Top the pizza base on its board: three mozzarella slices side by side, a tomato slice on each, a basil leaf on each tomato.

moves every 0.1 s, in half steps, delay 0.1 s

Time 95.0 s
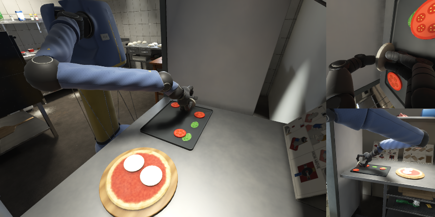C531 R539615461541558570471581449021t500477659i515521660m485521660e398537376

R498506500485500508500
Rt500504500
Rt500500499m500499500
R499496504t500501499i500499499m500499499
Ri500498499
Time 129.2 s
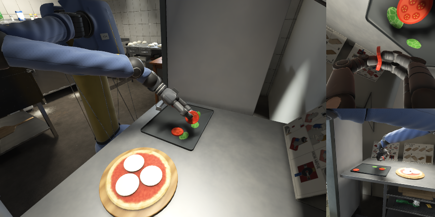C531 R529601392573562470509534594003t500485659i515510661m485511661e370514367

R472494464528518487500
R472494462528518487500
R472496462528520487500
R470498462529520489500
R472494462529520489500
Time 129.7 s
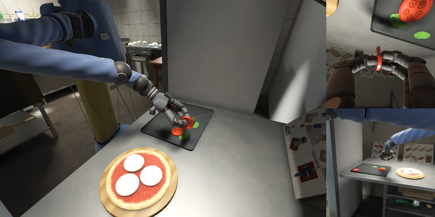C531 R521600381575561473530506595003t500485659i515510661m485511661e356514367

R472496464529518489500
R470498464529518491500
R472496466529520491500
R472496466529520491500
R472498464529520493500
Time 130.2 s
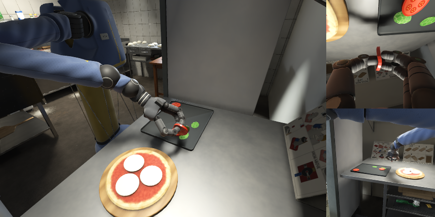C531 R514600371575561476546477586003t500485659i515510661m485510661e345513368

R472498464529520493500
R474498466529520493500
R474498466530520495500
R472498464532520495500
R472500466530520497500
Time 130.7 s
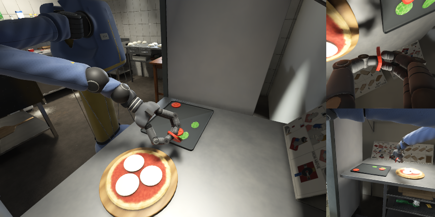C531 R507601361575563479558454568003t500485659i515510661m485510661e337511368

R472500466530522497500
R472500466530522497500
R472500466528522498500
R474500464528522498500
R474500464530522499500
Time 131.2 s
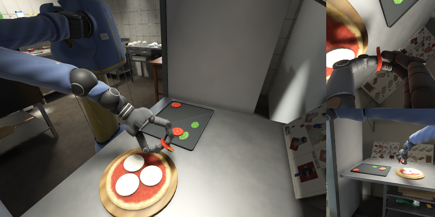C531 R500602351573566483567437539003t500485659i515510661m485510661e332510369

R472502462530522499500
R472504464528522500500
R472508462526524500500
R471514460526522500500
R474522466520516501500
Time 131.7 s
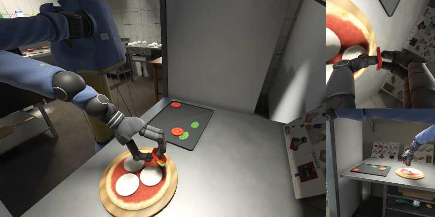C531 R492604339570570487571430502003t500485659i515510661m485510661e329509370

R482526475510510500500
R490516487
hold
R499496504500500500500
hold
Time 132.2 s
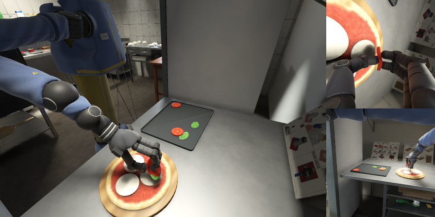C531 R488610333569572488571430489003t500485659i515510661m485510661e329510370

R501498504
R499514504
R495530505502502502500
R495526505
R495508505
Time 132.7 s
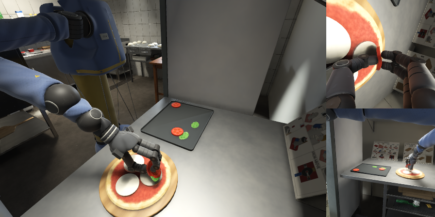C531 R488613334568572489571431488003t500485659i515510661m485510661e330510370

Rt500502499i500499499m500499499
R496492503t500500499i500503499m500502499
R498490502t500495500i500509499m500509499
R496490503501500504500t500498500i500505499m500504499
R494490503501500506500t500492500i500510500m500510500
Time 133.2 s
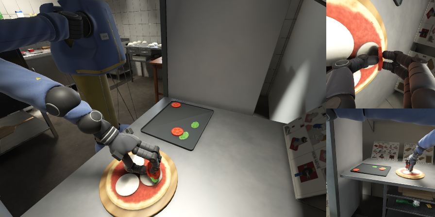C531 R487614334568572489571431488005t500484658i515512661m485512661e329511370

R494492503502500510500t500497500i500503500m500503500e515496495
R494498503503500516500t500493500i500507500m500508500e527498494
R499500504503500520500t500498500i500502500m500503500
R498504502504500526500t500493500i500507500m500507500
R498506502504500528500t500498500i500503500m500502500
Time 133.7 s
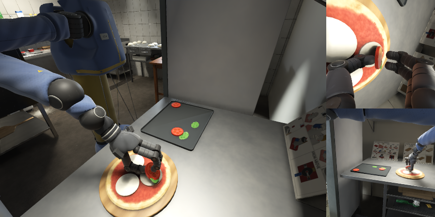C531 R486614334560580490579440487024t500476659i515523660m485523660e334510369

R500508502505500530500t500494500i500507500m500506500
R501510504505500530500t500498500i500503500m500502500
R501508504504500528500t500494500i500506500m500506500e576500494
R498506502504500524500e572498494
R492504503503500520500i500503500
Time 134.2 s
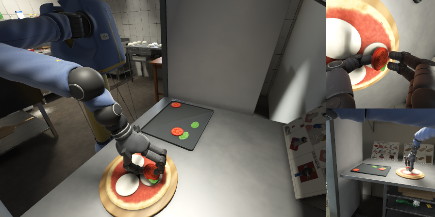C531 R486618334538592494591461485036t500470658i515529660m485529660e350511367

R485502506502500514500
R479496505
R477494508
R475492508
R479490505498500498500
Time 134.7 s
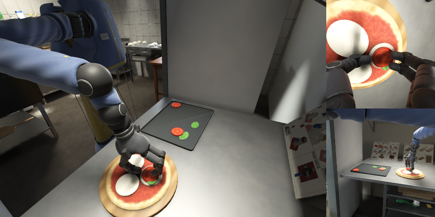C531 R481619335529596496594471484043t500466658i515532660m485532660e354510367

R486492504
R494494503500500498500
hold
hold
hold
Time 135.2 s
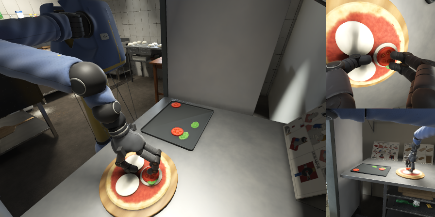C531 R479618335530595495594469484043t500466658i515532660m485532660e350510367

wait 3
R498496502
hold
hold
R499478508t500507500i500495500m500495500
R503458518500498498500
R511444543495484493500t500505500i500495500m500495500
R517442568490468485500t500501499i500499499m500499499
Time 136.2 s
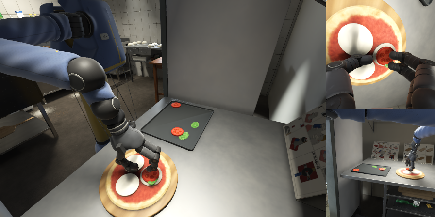C531 R479615336531595495594469485038t500470659i515530660m485530660e348509367

R520452576485454480500t500505498i500495498m500495498
R517466570482448479500t500499499i500498499m500498499
R519476568480446479500t500504498i500494498m500494498
R518482564478446477500t500499501i500500501m500499501
R518486564478446477500t500499501i500501501m500501501
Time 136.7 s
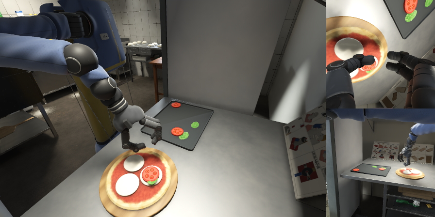C531 R483603353546589497587456522028t500474657i515525659m485525659e336507368

R514488563478446479500t500498502
R514488563476446479500
R516488560474446480500t500499501
R516492562474446480500
R516494562474448480500
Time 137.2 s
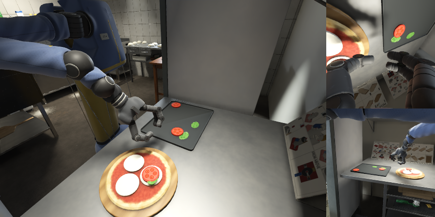C531 R488600370561579506554453569029t500474658i515525660m485525660e329507370

R516494560473448482500
R516494560471448482500
R516494562471448484500
R516496562471450484500
R518498562469450487500e523500494
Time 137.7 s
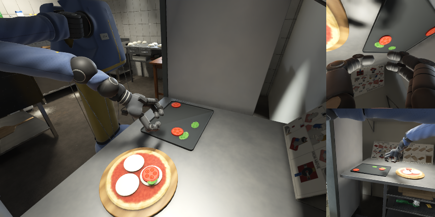C531 R493599388568571520501472596029t500473659i515525660m485525660e329508370

R516498562469448487500e529502493
R516498560469448487500e531502493
R514502561469448487500
R516498560469450485500
R516500562471450484500
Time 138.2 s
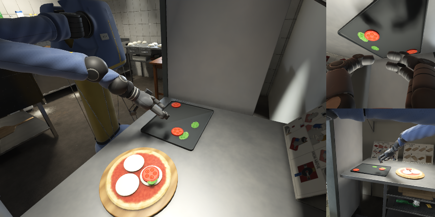C531 R498599404564569532453503588029t500473659i515525660m485525660e337509368

R516502564471448484500
R516504560471450484500
R516504560469450485500
R516504560469450487500
R516504562470448489500e566492495
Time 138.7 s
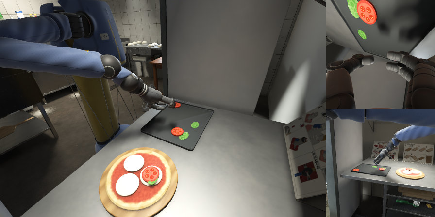C531 R502601421557571542421533552029t500473659i515525660m485525660e348510367

R516506562468448491500e572494496
R516506560468448491500e571494501
R515508558468448493500
R515510558469450495500
R516516560469450495500
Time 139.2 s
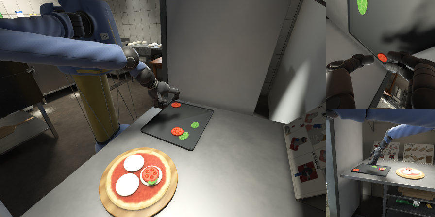C531 R506603437543578545413549498029t500473659i515525660m485525660e367509367

R516512560467448495500
R516514560467448499500
R516518560468448501500e615474524
R516524562468448503500
R519534566466450503500
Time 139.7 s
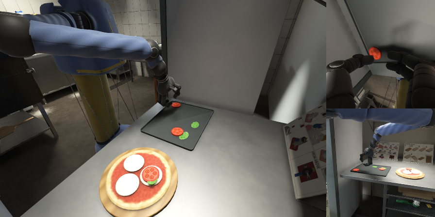C531 R510609452526589537430543444029t500473659i515525660m485525660e395505371

R516546564468454505500
R512550549479470505500
R505548530
R500528512
hold
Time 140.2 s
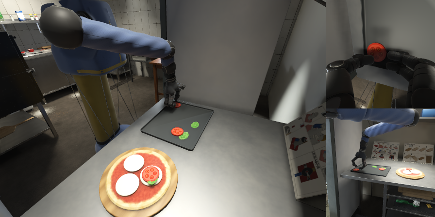C531 R514621465512596523452526416029t500473659i515525660m485525660e422504381

hold
hold
hold
R502498502
R502498502
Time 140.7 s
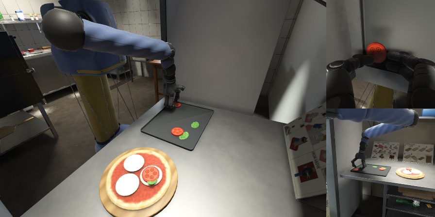C531 R514623466513596523452526417029t500473659i515525660m485525660e422505382

hold
hold
hold
R500502502498500498500
R502506500
R502506500
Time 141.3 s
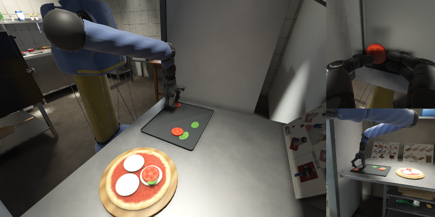C531 R514624466513597523452526416029t500473659i515525660m485525660e423505382

R500506502e504502501
R498508502e504502501
R498508502
R500506502
R500506502
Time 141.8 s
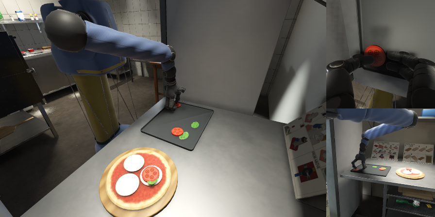C531 R514627465513597522452526416029t500473659i515525660m485525660e423506382

R498508502
R498508502
R498496502i500501501m500501501
Rm500502502
hold
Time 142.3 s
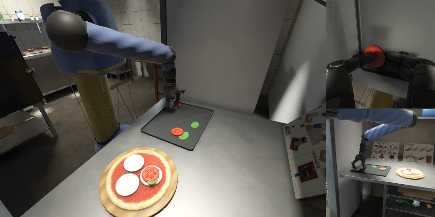C531 R515627465513597522452525416029t500473659i515525659m485525659e424506382

hold
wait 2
R502498510
R505496515
R506496515
R506498511m500501500
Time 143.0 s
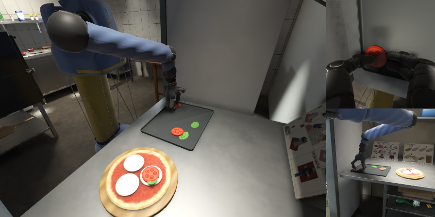C531 R515627466513597522452526416030t500473659i515525660m485525660e425507383

hold
hold
R498496502
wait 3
R498498502
Rm500499500
hold
hold
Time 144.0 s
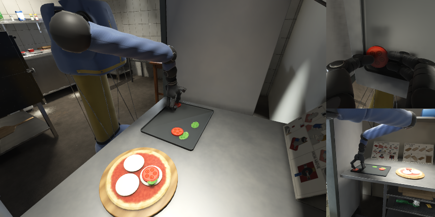C531 R516627468513597522452526416030t500473659i515525660m485525660e426507383

R504498510
R507498517
R507496517
R504494514
R504490510
R501488506
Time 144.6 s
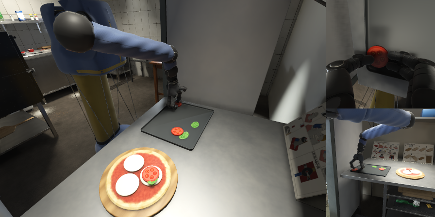C531 R517627470513597522452526416030t500473659i515526660m485525660e428507385

R501486504502500500500
R501484504508500497500m500500499
R501480504513500492500
R499478504518500489500
R499476504522500486500
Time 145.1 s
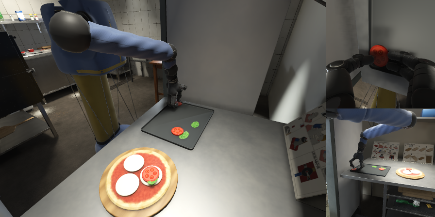C531 R518624471515595526452530417030t500473659i515526660m485526660e424507383

R499474506524500486500m500500501
R501474506526500484500
R503478506528500483500
R503480506531500481500e429526477
R501484506533500480500e432532481
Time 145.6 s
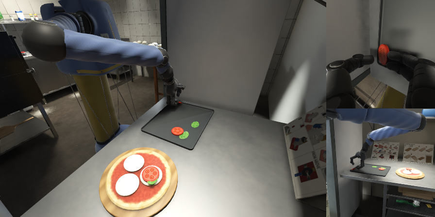C531 R519617473527584547458555428031t500473659i515526660m485526660e407513375

R499486504533500480500m500499500
R499488504533500480500
R499492504533500478500i500499500
R498494502533500478500
R498496500531500481500
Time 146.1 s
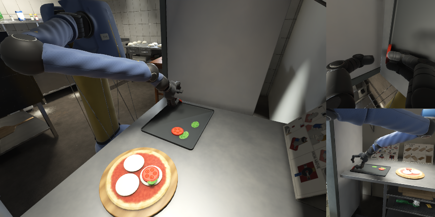C531 R519613474540561569470580447030t500473659i515525660m485525660e391521371

R498496500532500483500
R498498500530500483500i500501500m500501500
R496500501524500484500
R498500502517500489500
R499502504
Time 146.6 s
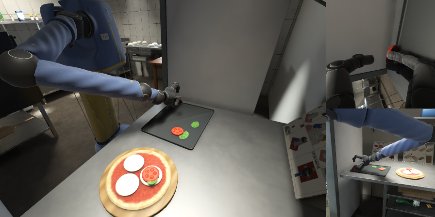C531 R519611474546536581482593468029t500473659i515524660m485525660e382532371

R501504508500502500500i500501500
R501504508494502503500t500501499
R504508512487500508500t500501500i500500501m500500501
R506514513480500513500t500503500i500498501m500498501
R506516513474500516500t500502500i500500501m500499500
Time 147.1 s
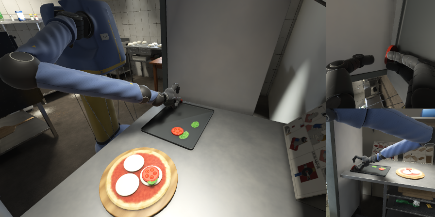C531 R520613474547536581482593469028t500473658i515524659m485525660e383532371

R504516510472500517500t500503500i500497500m500497500
R502516510470500517500t500500499i500499500m500499500e547466505
R502518510470500517500t500501499i500498499m500498499
R501514504472500517500t500504500i500495500m500495500
R498512500476498514500
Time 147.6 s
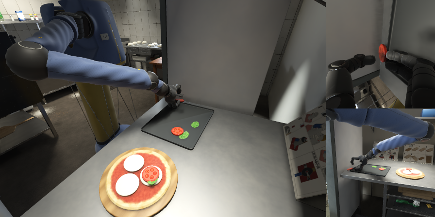C531 R521619476540561569470580448024t500476658i515522660m485523660e394525372

R498506500483498509500i500496501m500496501
Rt500503500i500497500m500497500
R498498502t500503500
Rt500500499
Rt500500499i500498499m500498499
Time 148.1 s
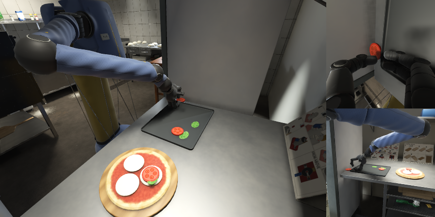C531 R521622476535571561465570438013t500481658i515517660m485517660e400521374

Rt500504500i500495500m500495500
Rt500504501
Rt500504501i500496501m500496501
Rt500504500i500495500m500495500
Rt500504500i500495500m500495500
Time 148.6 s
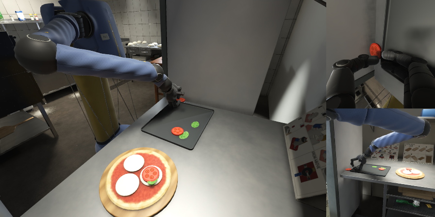C531 R521622476535571561465570438003t500485659i515511660m485511660e400521374

Rt500504500
Rt500504500
Rt500500499i500499499m500499499
Rt500501499i500498499m500498499
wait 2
R498490500501508504500t500499500i500501500m500501500
R498484500503516508500t500492501i500509501m500509501
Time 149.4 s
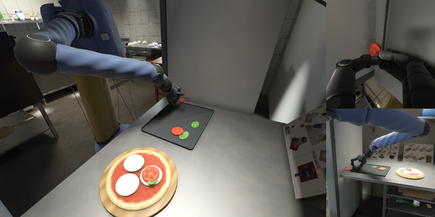C531 R521621476535571561465570438000t500490658i515506659m485506659e400521374

R498480502504522512500t500485503i500517501m500517501
R499482504505528517500t500485501i500518501m500518501
R501484504505530519500i500512500m500512500
R503486506507532517500
R505488507505532517500e506496501
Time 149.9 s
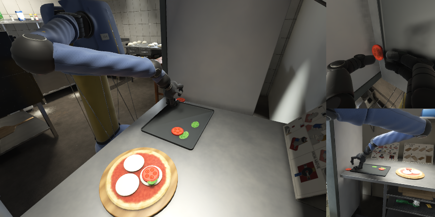C531 R521618476538573556444567451026t500475659i515523660m485523660e398521373

R506492509505532519500e515494504
R508492511505530517500
R508494511505530517500
R508496511505532517500
R508496513505532519500
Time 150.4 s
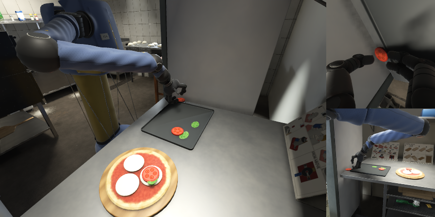C531 R522616477541577549424558472029t500473659i515525660m485525660e402520374

R510496513505530519500
R512498514505532517500
R513500516505532517500
R513500516505532517500e536494512
R514500514505530517500e537496514
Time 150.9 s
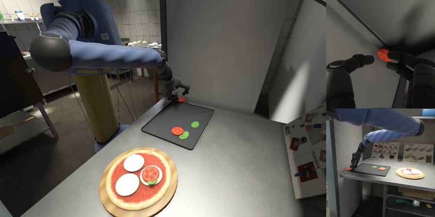C531 R526617480540582540410542503029t500473659i515525660m485525660e410521377

R515500516505530519500e539500516
R513504518505532519500e539500516
R513506520505532517500e542504520
R515504518505532517500
R515506516505530517500
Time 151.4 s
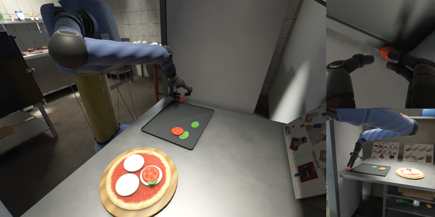C531 R530618484536587534409526533029t500473659i515525660m485525660e421520382

R512508514504522514500
R508508511502516510500
R503504506
R501500504500502502500
hold
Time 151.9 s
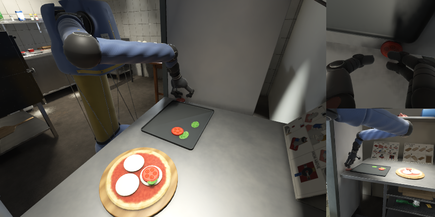C531 R533621486532590530414514550029t500473659i515525660m485525660e429521386

hold
R498502502
R498506502
R498508502
R498506502
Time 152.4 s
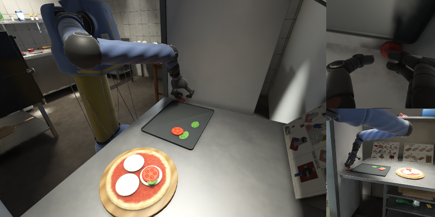C531 R533622486532590530414514550029t500473659i515525660m485525660e429522386

R498502502
hold
hold
R500500502
R500504502
R498506502
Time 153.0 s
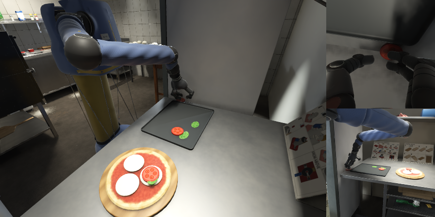C531 R533623486532590530414514550029t500473659i515525660m485525660e429523387

R498506502
R498506502
R498506502
R500506502
R500508502
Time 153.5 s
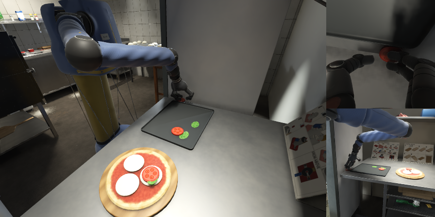C531 R533625486532590530414514550029t500473659i515525660m485525660e429524387

R498496502
Ri500502502
Ri500502502
hold
hold
